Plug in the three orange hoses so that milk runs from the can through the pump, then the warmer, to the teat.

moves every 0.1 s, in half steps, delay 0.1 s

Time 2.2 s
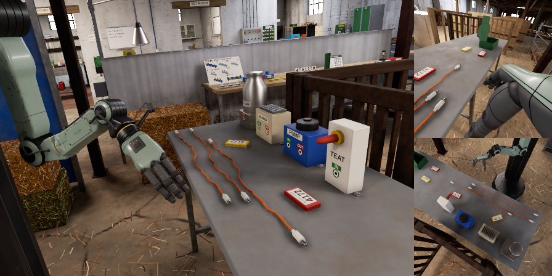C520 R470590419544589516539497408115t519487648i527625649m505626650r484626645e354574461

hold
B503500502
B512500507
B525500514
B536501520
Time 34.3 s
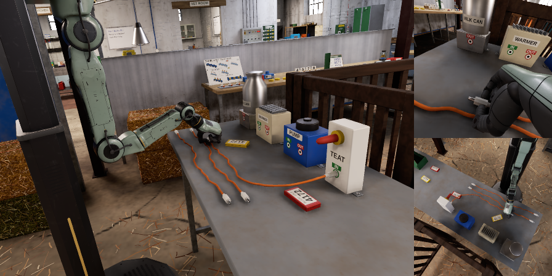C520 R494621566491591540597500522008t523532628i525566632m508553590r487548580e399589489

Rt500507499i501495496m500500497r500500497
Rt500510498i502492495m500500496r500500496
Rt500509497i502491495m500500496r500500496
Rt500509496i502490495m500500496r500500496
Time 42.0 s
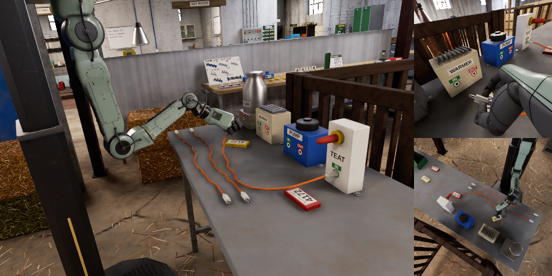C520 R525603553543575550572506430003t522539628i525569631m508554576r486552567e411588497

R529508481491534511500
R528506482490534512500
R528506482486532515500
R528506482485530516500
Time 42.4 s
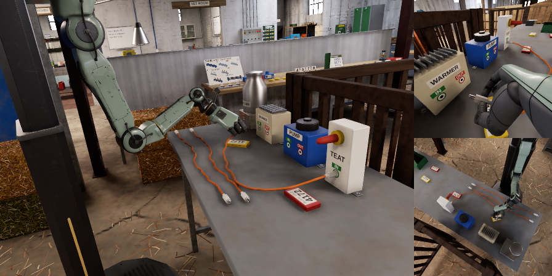C520 R532605548548581533550505414003t522539628i525569631m508554576r486552567e422585506

R528506482485528519500
R525504483486524517500
R519504486489518514500
R513502491494510510500t503513494i502487493
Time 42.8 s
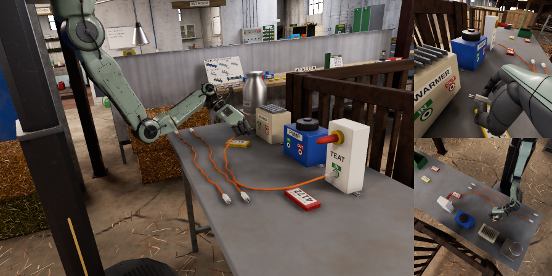C520 R538607544542590515532501405003t522539628i525569631m508554576r486552567e434579515

R507500497497504505500t503509496i501491495m500501499
R501500498t502506498i500494497
hold
hold
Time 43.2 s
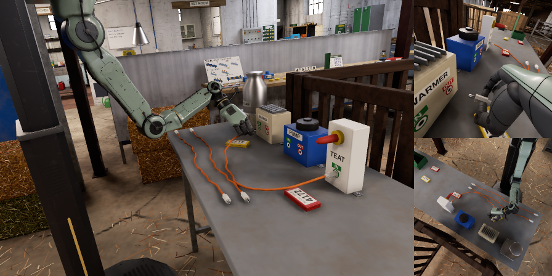C520 R539607543539591512529500404005t523539628i525570631m508555575r486552567e436578516

R512504503499502502500t502507497m500499501
R526510504500504504500
R538516508500506504500t502508497i501493496
R546518510498506506500t502507497
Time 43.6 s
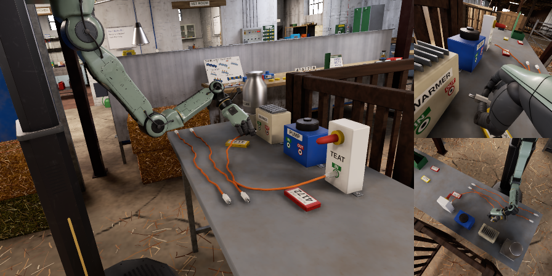C520 R542609543538592510527500404004t523539628i525570631m508554576r486552567e441575518

R541512510t502508497i501492496
R532504509t502510496i501490495
R523500508t502512495i502489494
R518498505t502513494i502488493
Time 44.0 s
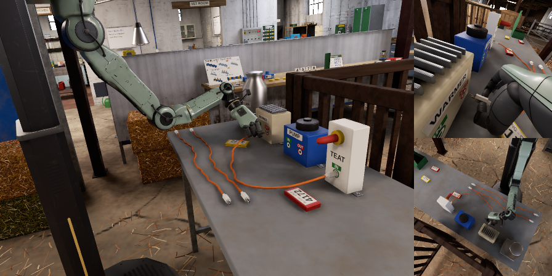C520 R551611545536593509525500403004t523539628i524570631m508554576r486552567e448570522

R514498504t502509496i502491496
R510500504t502506497i501494497m500501499
R506500502
Rt502508497i501493496
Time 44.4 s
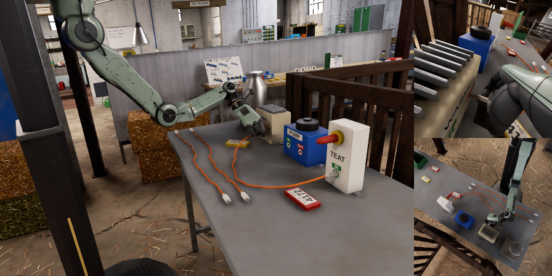C520 R554611546536593509525500403005t523539628i524570631m508554575r486552567e450569523

Rm500500501
Rt502509497i501492496
R502500501t502513495i502488494m500499501r501499501
R506498502t504520491i504482490
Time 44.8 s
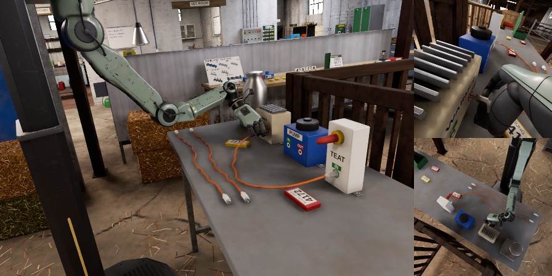C520 R554611546536593509525500403005t523539628i524570630m508554576r486552567e450569523

R510498504500502500500t505524487i505478486
R513498506500506500500t505525486i505477485
R515498510502510501500t505526486i505476485
R517498511516512505500
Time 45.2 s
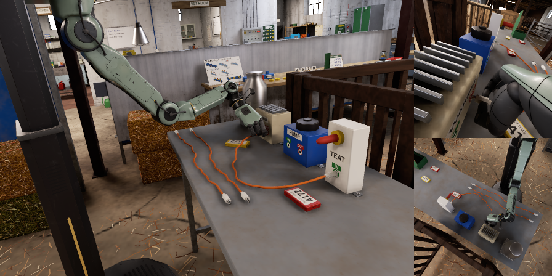C520 R555611547536593508522500402003t522540628i524569630m508554576r487551568e453566525

R518498509530510509500
R517496506534506510500
R516498505530502509500t505524487i505475484
R515498507506498502500
